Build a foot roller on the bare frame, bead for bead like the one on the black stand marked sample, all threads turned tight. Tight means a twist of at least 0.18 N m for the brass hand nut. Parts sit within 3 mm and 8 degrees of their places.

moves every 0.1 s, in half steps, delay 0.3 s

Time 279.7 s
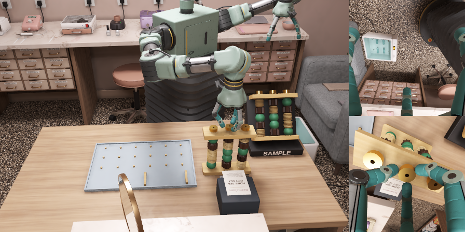C534 R545667482500600500600500501032t500476646i520512646m479512646e481621509 L622634614500600500421500439142t500582647i571459647m429459647e648603673

R498498502500372500500
R498498502500372500500
R498496502500372498500
R497496504500372498500
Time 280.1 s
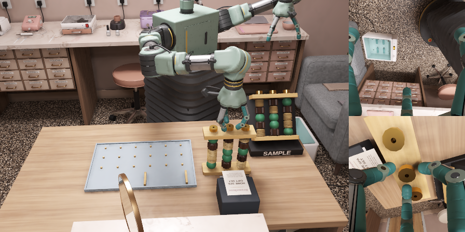C534 R545667482500600500566500575040t500472647i524514647m476514647e481617509 L622634614500600500421500439142t500582647i571459647m429459647e648603673

R498498502500372500500
R498498502498372500500
R500498502498372500500
R500496502500372498500
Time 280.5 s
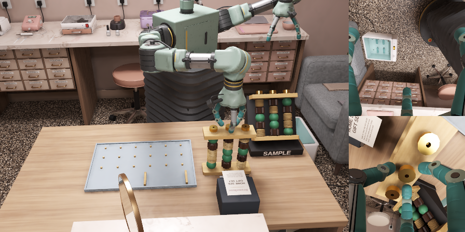C534 R545667482500600501488499599040t500472647i524514647m476514647e480613510 L622634614500600500421500439142t500582647i571459647m429459647e648603673

R498498502500372500500
R498496502500372500500
R498498502500372500500
R498498502500372500500
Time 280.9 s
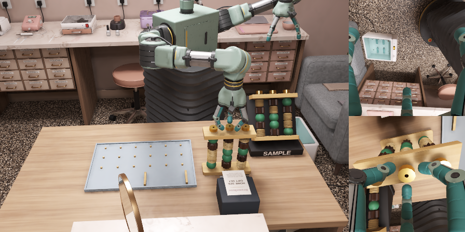C534 R545667482500600500418500557040t500472647i524514647m476514647e481611510 L622634614500600500421500439142t500582647i571459647m429459647e648603673

R498498502500372498500
R498496502500372498500
R498498502500372500500
R498498502500372500500
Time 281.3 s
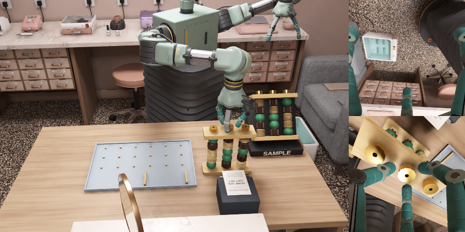C534 R545667482499600500403500476040t500472647i524514647m476514647e481608511 L622634614500600500421500439142t500582647i571459647m429459647e648603673

R498498502500372500500
R498496502500372500500
R498496502500378498500
R498498502500418498500
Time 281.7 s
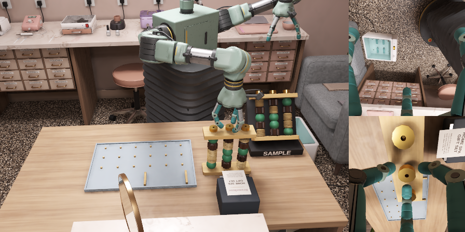C534 R545667482500600500453500412040t500472647i524514647m476514647e481606512 L622634614500600500421500439142t500582647i571459647m429459647e648603673

R498498502500462500500
hold
hold
hold
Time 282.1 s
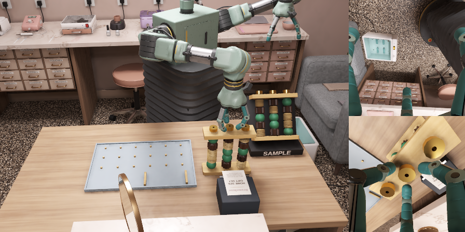C534 R545667482500600500526500403040t500472647i524514647m476514647e481605512 L622634614500600500421500439142t500582647i571459647m429459647e648603673

R497502504500502500500t500505500i495497500m505497500
R497506504500506500500
R498506502500510500500t500505500i495497500m505497500
R498502502500516500500t500505500i496497500m504498500
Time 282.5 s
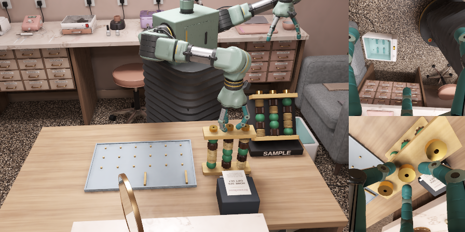C534 R545667482500600500530500405040t500472647i524514647m476514647e481604512 L622634614500600500421500439142t500582647i571459647m429459647e648603673

R498498502500532498500t500507498i491494496m510494496
R498498502500554498500t500502500i498499500m502499500
R498498502500584500500t500503499i496498498m504498498
R498498502500608500500t500506497i491497496m507494496
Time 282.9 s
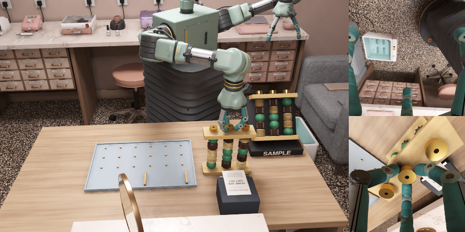C534 R545668482500600500522501402026t500479647i518511647m482511647e481605512 L622634614500600500421500439142t500582647i571459647m429459647e648603673

R498498502500622500500t500508497i488496495m510492495e504516497
R498498502500626500500t500507497m509493495
R498500502500628500500t500507497i488496495m510492495
R498500502500628500500
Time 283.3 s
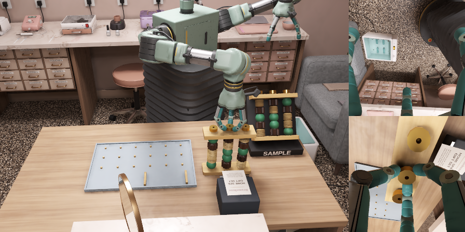C534 R546668482500600500465500406023t500480646i518509646m483510646e481606511 L622634614500600500421500439142t500582647i571459647m429459647e648603673

R497500504500628500500i489497495
R497500504500628500500m509493495
R497500504500628500500
R498500502500628500500
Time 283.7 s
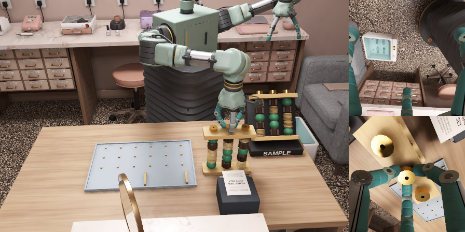C534 R546668482500600500407500463022t500481646i517509646m483510646e481609511 L622634614500600500421500439142t500582647i571459647m429459647e648603673

R498500502500628500500m510493495
R498500502500628500500t500508497i488497495m511492494
R500500502500628500500e509524495
R500500502500628500500
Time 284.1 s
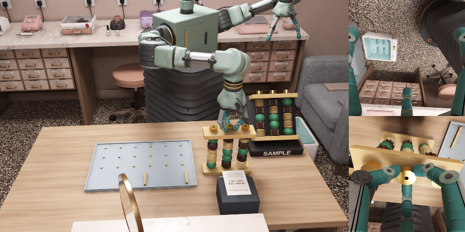C534 R545668482500600500410500545022t500481646i517509646m483510646e480611510 L622634614500600500421500439142t500582647i571459647m429459647e648603673

R498500502500628500500
R500500502500628500500
R500500502500628500500
R500500502500628500500
